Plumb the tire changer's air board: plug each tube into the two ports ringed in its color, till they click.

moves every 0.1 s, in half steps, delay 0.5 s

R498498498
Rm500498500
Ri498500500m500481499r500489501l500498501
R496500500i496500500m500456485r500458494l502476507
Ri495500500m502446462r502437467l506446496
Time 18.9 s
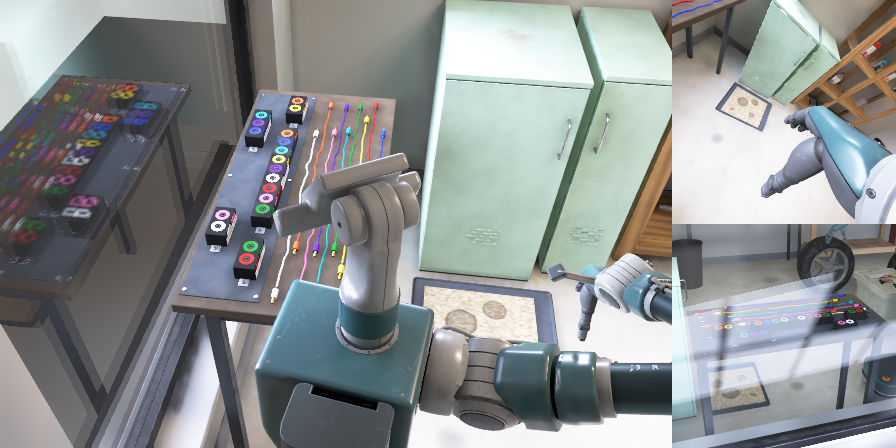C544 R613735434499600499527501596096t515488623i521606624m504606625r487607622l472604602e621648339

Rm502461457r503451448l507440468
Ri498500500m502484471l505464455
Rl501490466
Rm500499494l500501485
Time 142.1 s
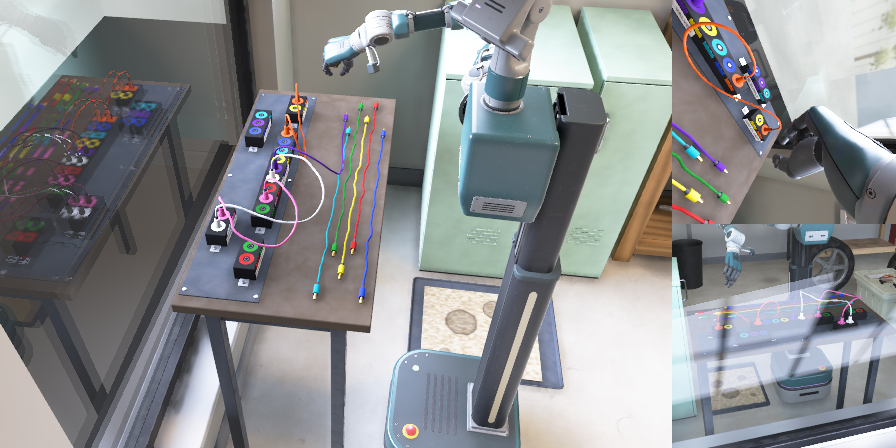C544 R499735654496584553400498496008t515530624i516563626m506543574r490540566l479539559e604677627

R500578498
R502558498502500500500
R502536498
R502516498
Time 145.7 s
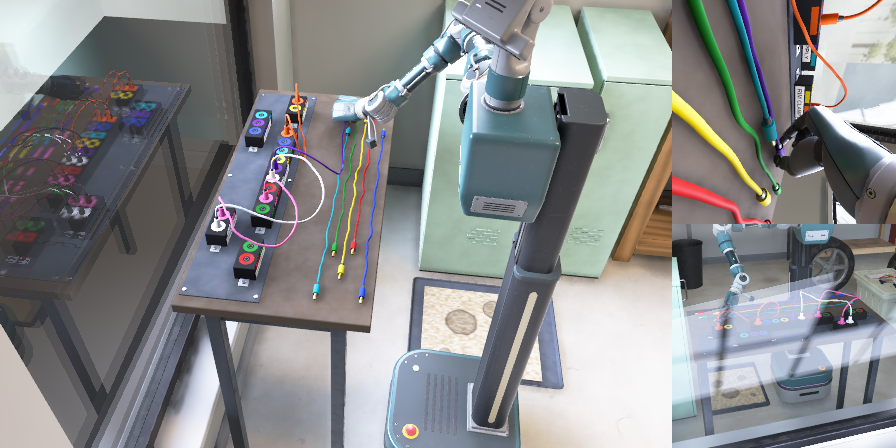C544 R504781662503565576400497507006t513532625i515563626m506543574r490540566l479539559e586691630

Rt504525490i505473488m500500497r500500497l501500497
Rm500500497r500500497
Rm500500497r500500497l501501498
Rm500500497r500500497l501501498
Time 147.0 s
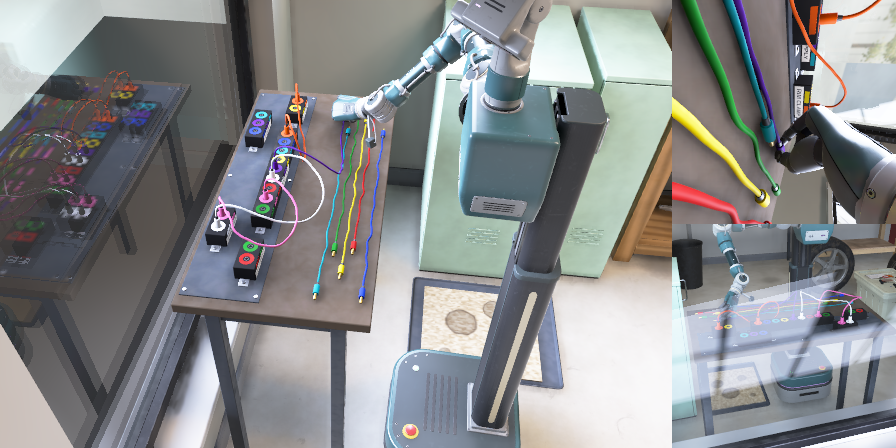C544 R504781662503565576400497507000t514537624i516560626m506544566r490541558l479540553e586691630

R490372501450516507500i499488496e543476490
R469392495449516509500e510498497
R442412486445516511500
R415446478445516513500t502513496i501488496
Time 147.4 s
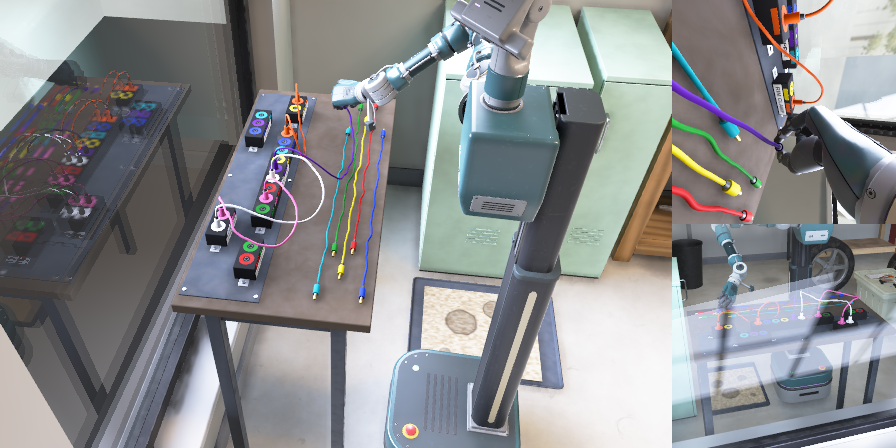C544 R504766662505572569401496511000t510538623i521558626m506545563r490542556l478541551e593685629

R401476473445518513500
R395496472445518515500
R395500472448518519500
R397500472450518521500
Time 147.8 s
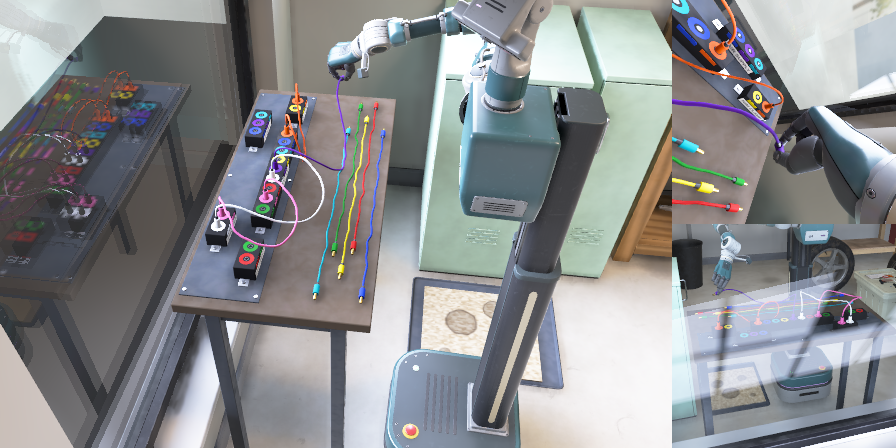C544 R500743662507591540403497523002t516536625i516559626m506545563r490543556l478542551e601679628

R397500472450516523500i502487495
R393500470450516525500i502488496
R388504469452516525500t501514496i502487496e410532481
R395522470454516527500t502517494i503485494e413538476
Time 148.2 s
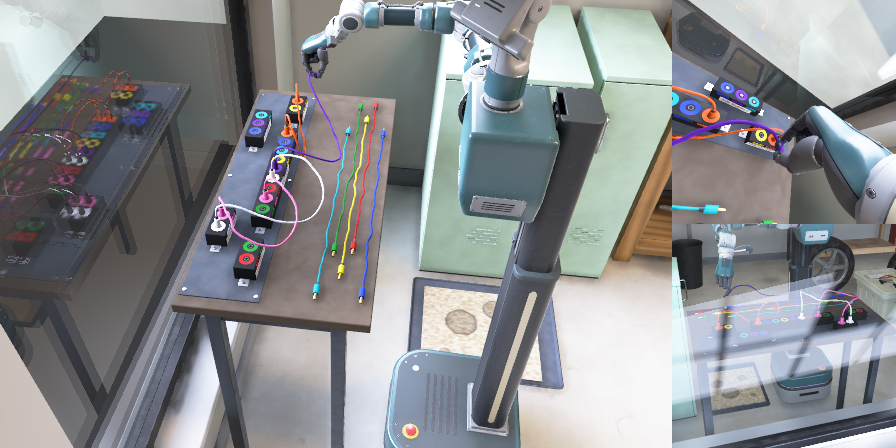C544 R479738655500600502407499536001t515536625i516559626m506545563r490543556l478542551e586685630

R407544473458516526500t502519493i503481493
R442570482470514519500t503521492i503479492
R475582490481508514500t504523490i504477490
R500574496491504507500t503523491
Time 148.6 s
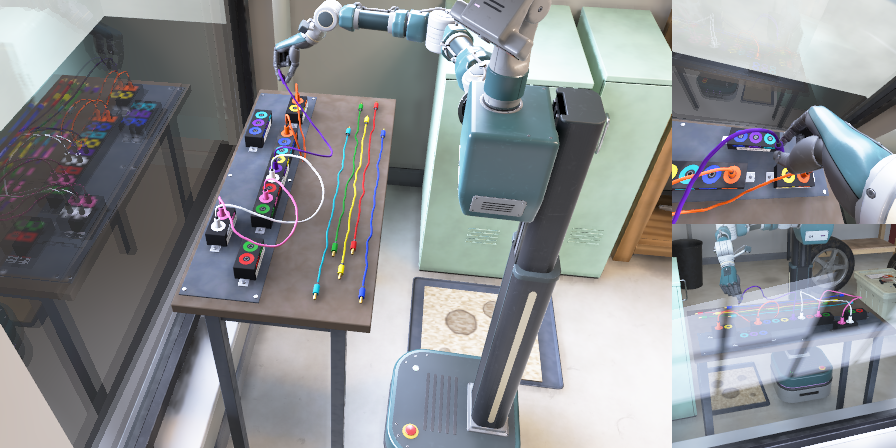C544 R457738649483593468412500547002t515535625i516559626m506545563r490543556l478542551e568692629

R504558498t503518494i504481493
R504538496i503482493
R502524496t502512496i502488496
R502510498
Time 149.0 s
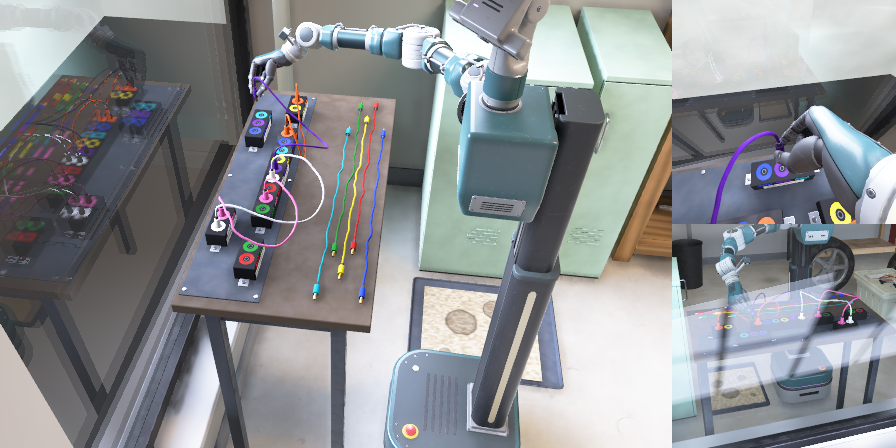C544 R439748644466578448417500555001t514536624i516559626m506545563r490543556l478542551e553700624

R502504498
hold
R504498496
hold
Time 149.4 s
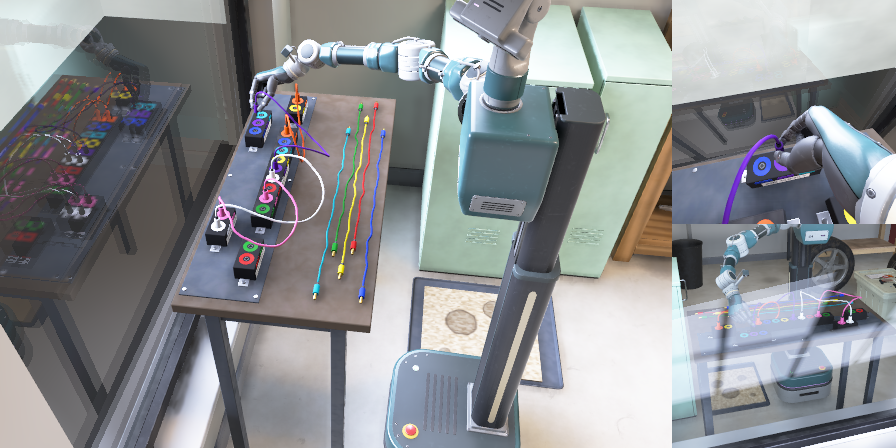C544 R439760644464576446417500556001t514536625i516559626m506545563r490543556l478542551e551708621

hold
hold
hold
hold
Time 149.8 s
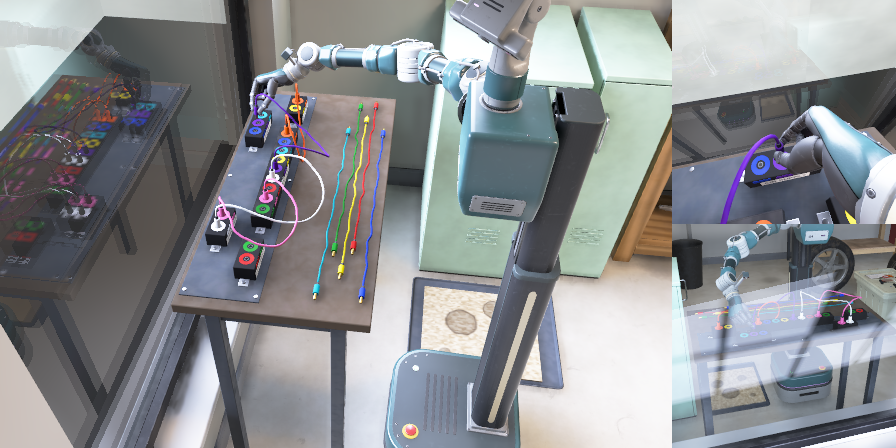C544 R439761644463576446417500556001t514535625i517559626m506545563r490543556l478542551e550709620

hold
R504496496
hold
R504498496
hold
R504500496
R504504496500500496500
R506506497497500492500
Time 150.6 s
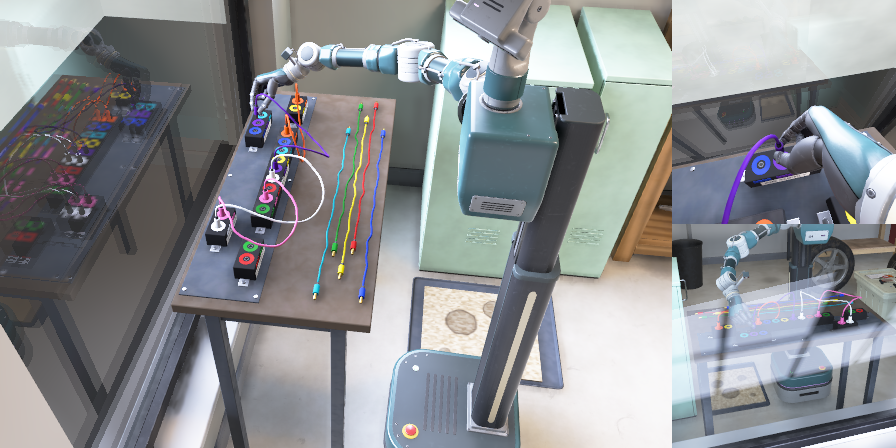C544 R439761644463576446417500556001t514535625i517559626m506545563r490543556l478542551e550709621

R506508497497500492500
R504508496497500492500
R502506496500500496500
R502502496
R502502498
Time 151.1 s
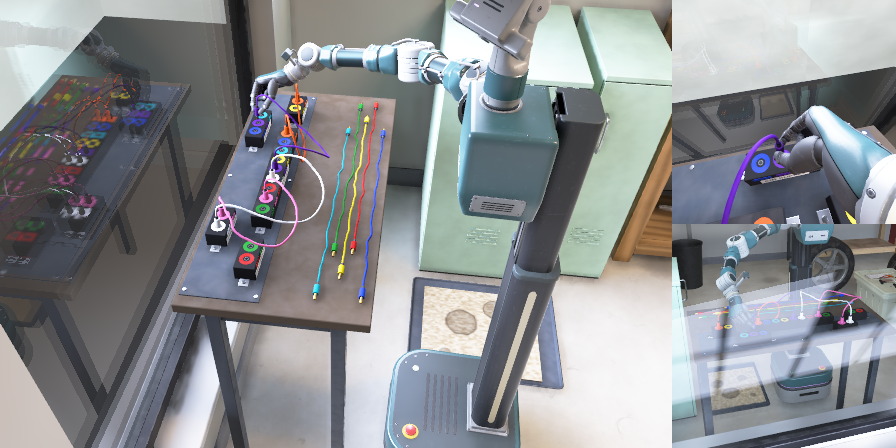C544 R440762644465576446417502556001t514535625i517559626m506545563r490543556l478542551e550709621

R502500496
R502500496
R502502496
R502502498
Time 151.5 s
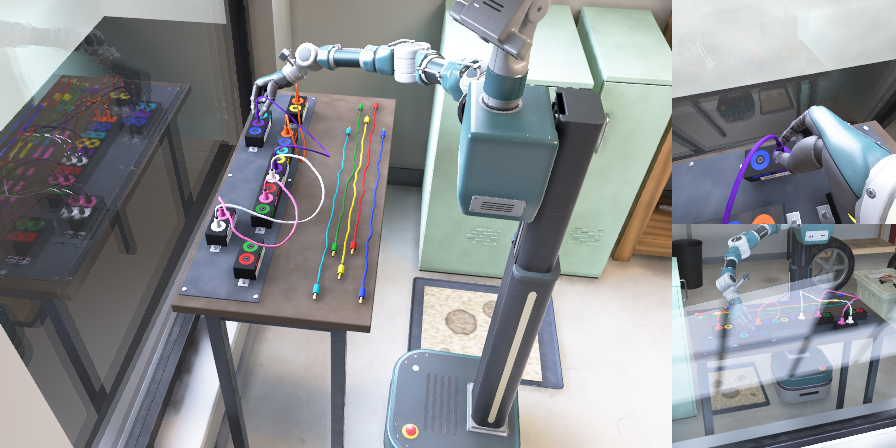C544 R440764644468577444417506556001t514535625i517559626m506545563r490543556l478542551e548709620

R502502496
R502502496
R504502496
hold
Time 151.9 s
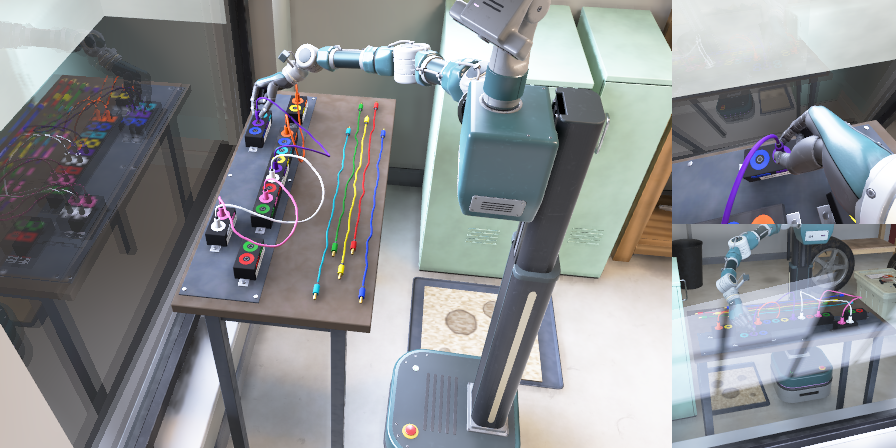C544 R440764644468577445417506556001t514535625i517559626m506545563r490543556l478542551e548709619

R504502498
R504504498t504513496i501488496
R504504496t503514495i501487495
R504506496t503517494i502485494
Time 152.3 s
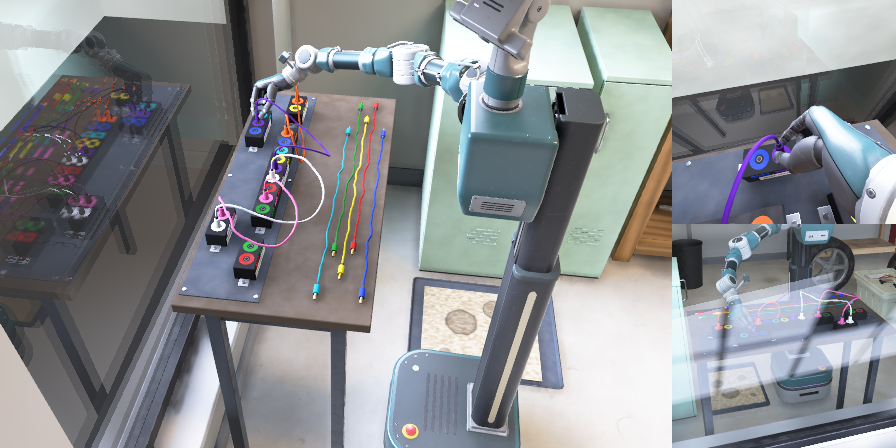C544 R439765644468577444417506556001t514536625i517559626m506545563r490543556l478542551e547710619

R504508496t503519493i503482493
R504510496t503522492i503480493
Rt503524490i503478491
R502498498500500500500t504526489i505476489
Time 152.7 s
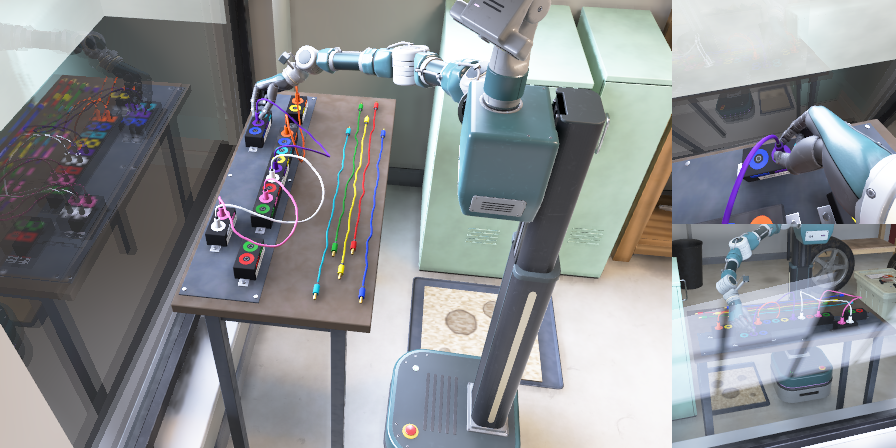C544 R440766644468577444417506556001t515535625i516559626m506545563r490543556l478542551e547710619

R502492496i502475488
hold
Ri505475489
hold
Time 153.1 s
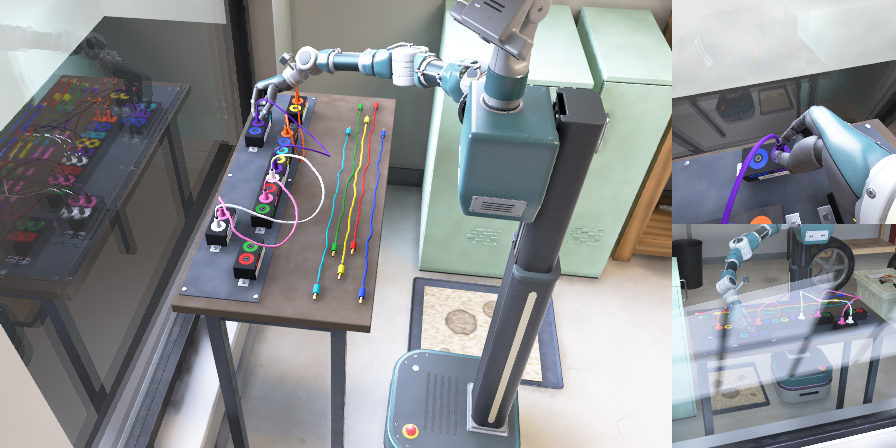C544 R440767644467577445417505556001t515536624i516559626m506545563r490543556l478542551e546711618

hold
Rt506523491i504477490
Rt506516494i503483494
R506496495t506518494i502481493
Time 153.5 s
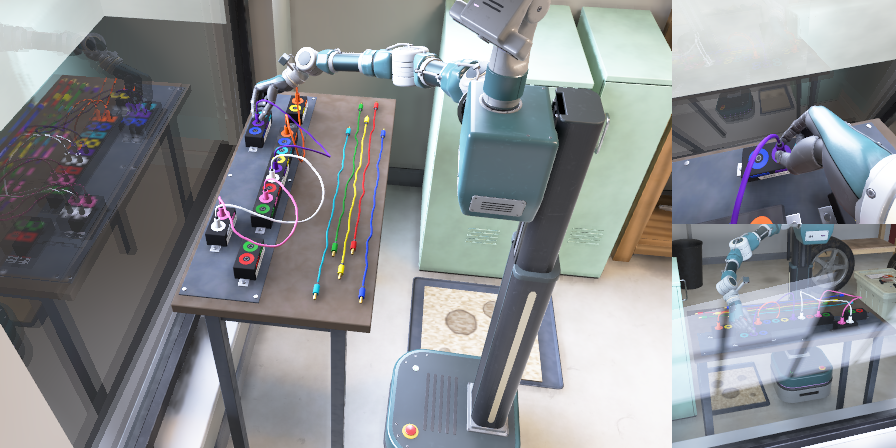C544 R439767643468577444417506556000t513537624i516559626m506545563r490543556l478542551e547711618

R504498496t505524490i501475489
R506504495500500498500t506526488i504473487
R506508495t506523491i504477490
R506512495t505520492i502479491
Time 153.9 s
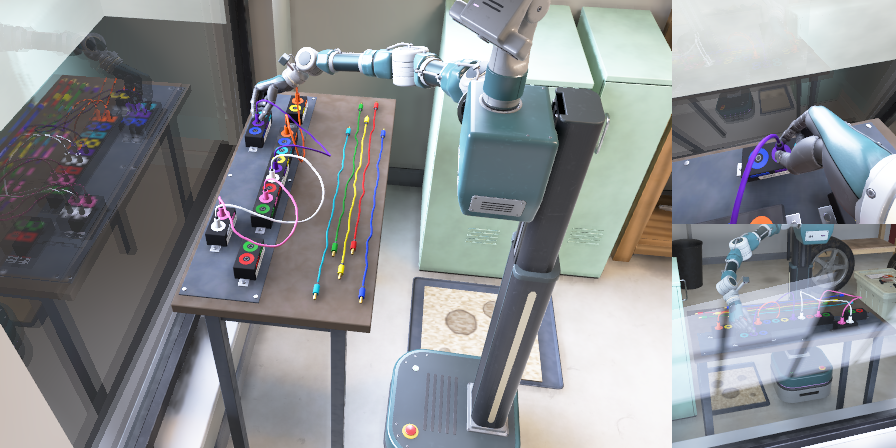C544 R440767644468577444417506556000t514537624i519559626m506545563r490543556l478542551e547711618

R505516493t506524490i504475489
R505520493t506528487i506472487
R505524493t505532484i507468484
R505524491t505536481i508465481
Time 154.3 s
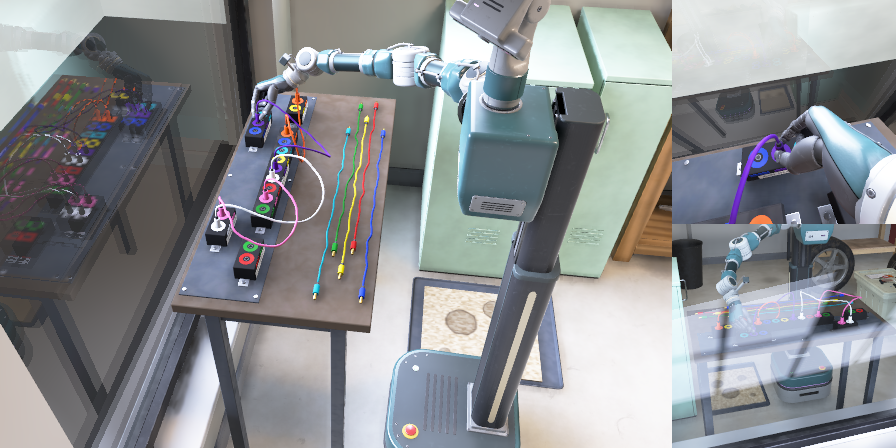C544 R440767644468576444417506556000t514537624i517559626m506545563r490543556l478542551e547711619

R507522491t505539478i509462477
Ri509461477
Rt504539478
hold
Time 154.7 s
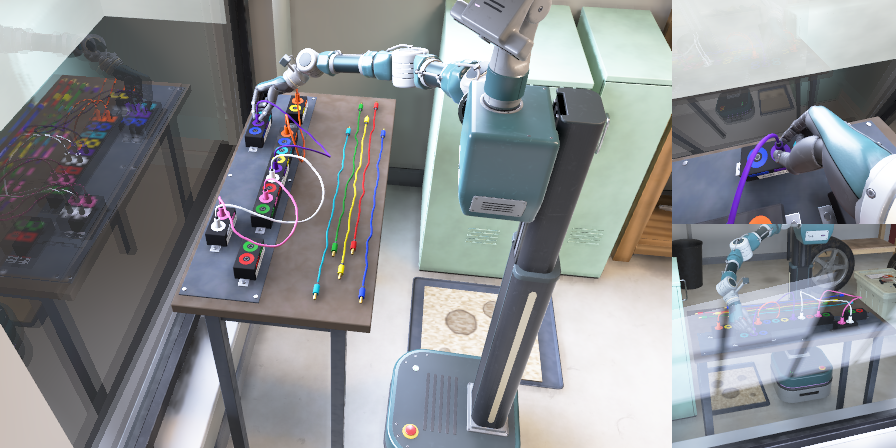C544 R440768644467576444418505556000t516537624i516559626m506545563r490543556l478542551e546712618

R507524491
R507532491
R507532491
R507526491
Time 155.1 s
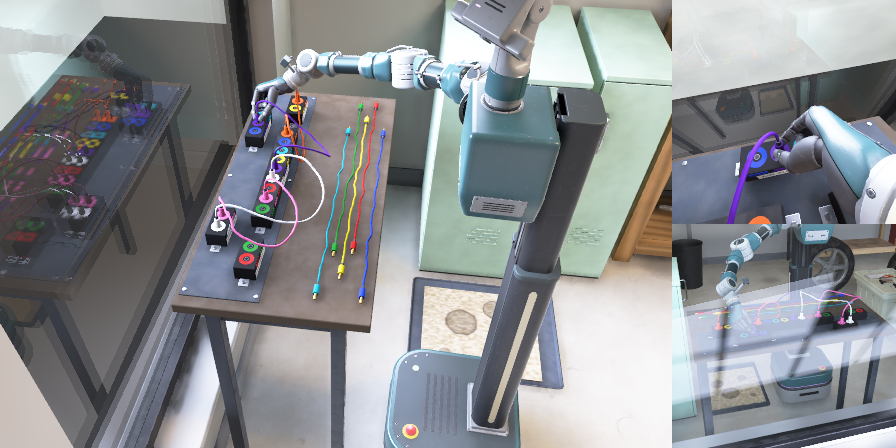C544 R440768644466576444418505557000t517537624i516559625m506545563r490543556l478542551e546712617

hold
hold
R506510495t502527488i505472487
R506498497t500507498i501493498
R504496498t500499500i500501500
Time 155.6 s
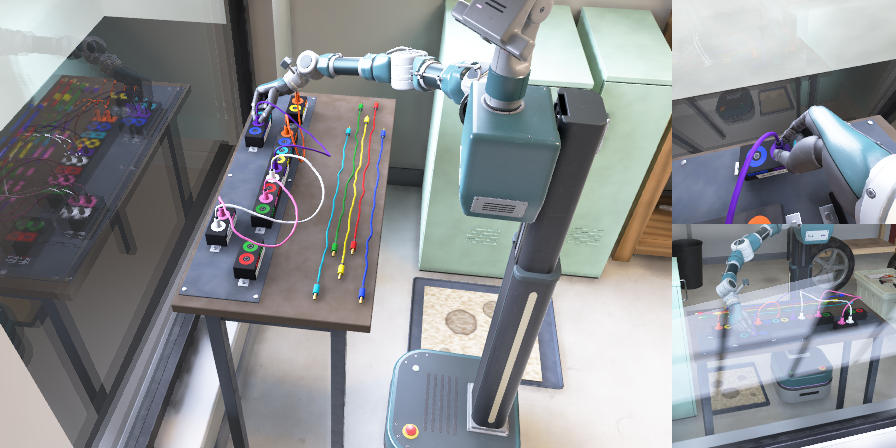C544 R440769644466576444418505557000t517537624i516559625m506545563r490543556l478542551e545713617

R506494495t500499500i499502500
R506494495t500499500i499502500
R506492495t500499499i499502499
R506484497t501497499i500503499
R506472503t500497500
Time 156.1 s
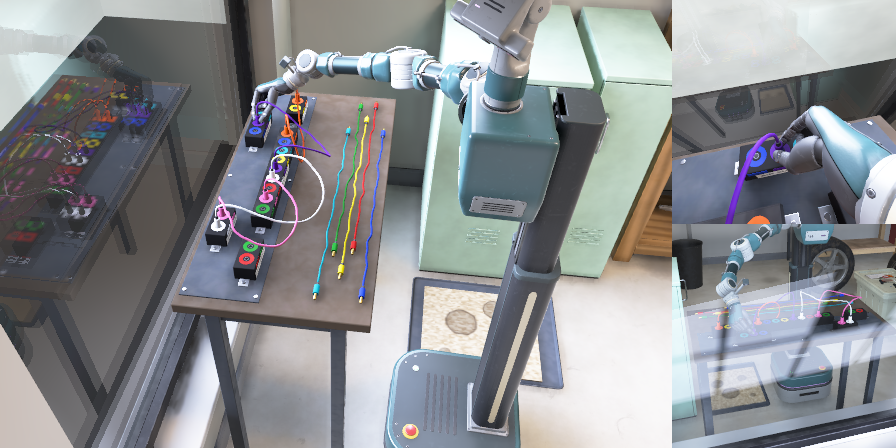C544 R440769644468576444417506556002t516536625i516559626m506545563r490543556l478542551e545712617

R511458513t500497500m500500501r500500501l500500501
R516448519t499498500i500499500m500499505r500499504l501498503
R511434513504494500500t499499500m500499504r500497505l501497504
R504420502506486497500m500499507r500498506l500499504
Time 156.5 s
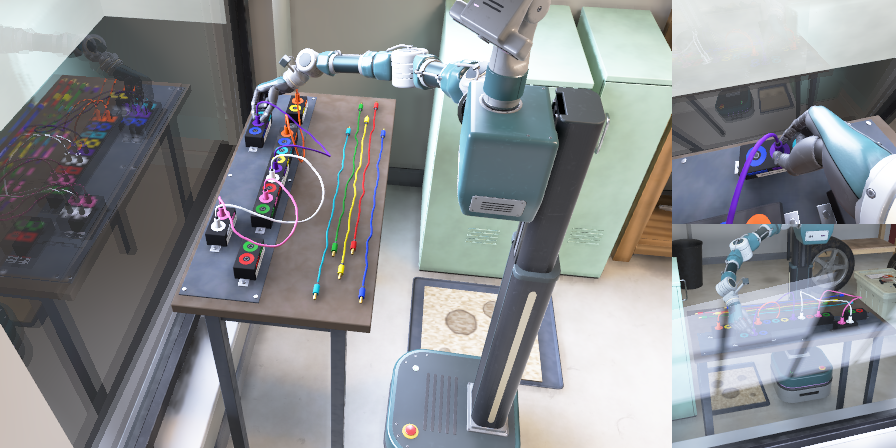C544 R440768644468577444417506556005t516534624i515563625m506545563r490543556l478542551e546712618

R499396490512468495500r500499503l500499503
R502384476519454492500m500501504r500500502e449440493
R510400437523442492500m500500502r500500502l501500502e472444499
R524436395527436493500m500500502r500500502
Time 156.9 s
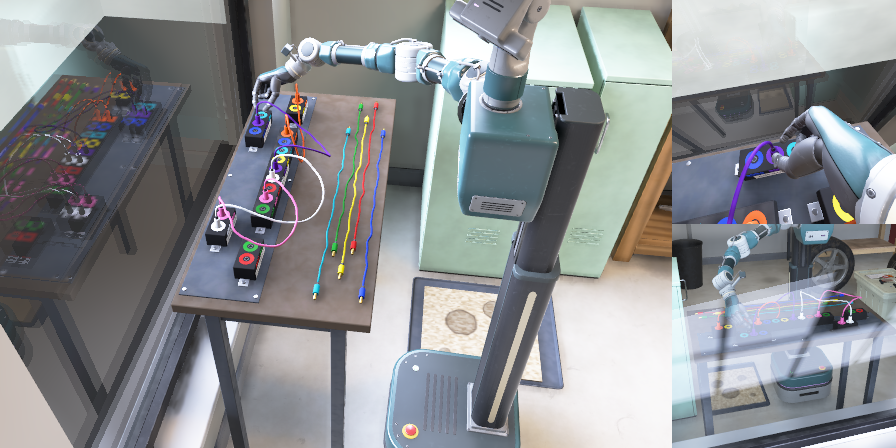C544 R442760647468577444417506556009t516531624i516565625m506544566r490542558l478541553e549708620

R534470370530432497500m500500502r500500502l500500502
R535488364530430501500m500500502r500500502
R535498362528428503500l500500501
R533500364529428507500
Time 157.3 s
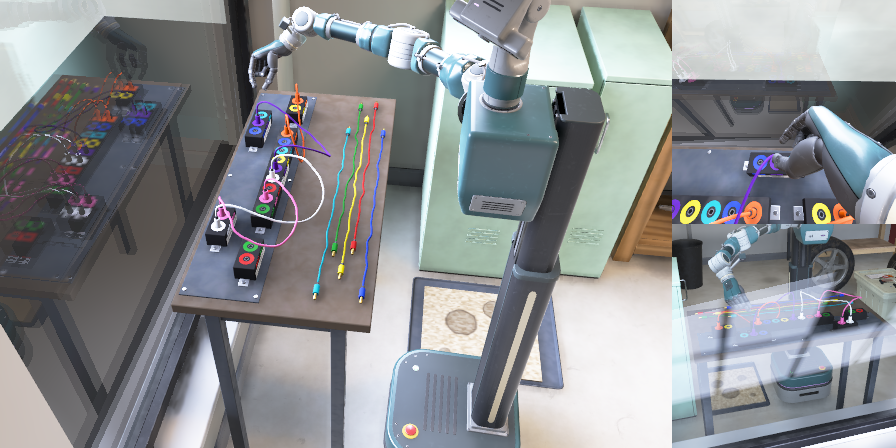C544 R442740645485583447406505535008t516530624i516564625m506544571r490540563l478539557e545699621

R533500366527428511500e504498502
R536500370525428514500e500498500
R536498374524430518500
R536498374520430520500
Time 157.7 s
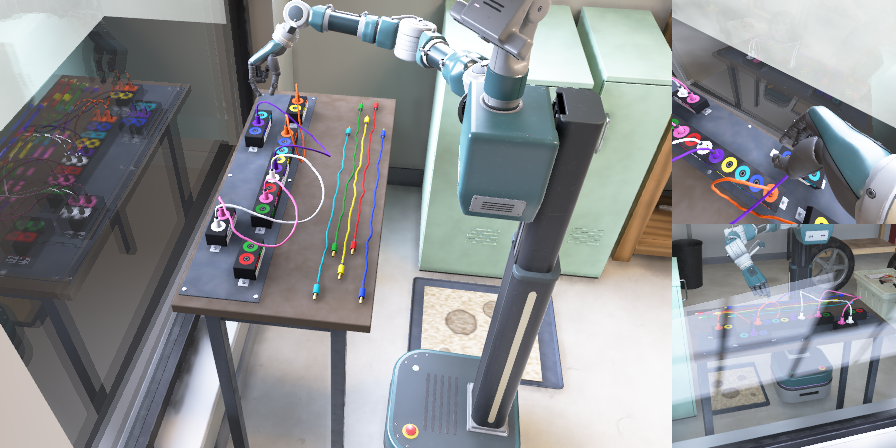C544 R449734621508593464401504489008t516530624i516564625m507543574r490540565l478539559e549695623

R536498376518428522500
R538500378514428525500
R539500382511428527500
R539500384509430529500
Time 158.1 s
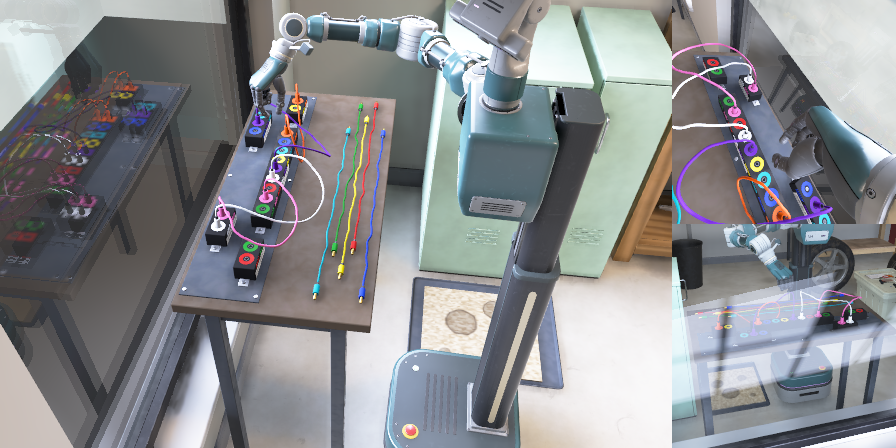C544 R456734596512599489418503443008t516530624i516564625m507543574r490540566l478539559e550695624

R537500386505430530500e481516488
R537502386501430530500e474514484
R537502386497428528500
R537500384493428529500
